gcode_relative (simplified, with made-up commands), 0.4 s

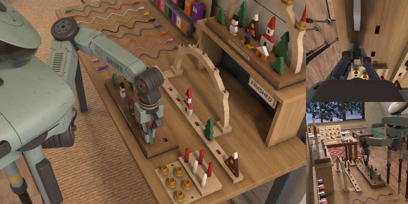R 507 -122 70, 0 0 -100, 93 -37 0, 14. Base. Camera -88 -684 1004, 53 49 -69, 68 -73 1

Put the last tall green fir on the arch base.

G91 G1 X-1.9 Y-1.8 Z8.2 A0.0 B0.0 C0.0 S28.3
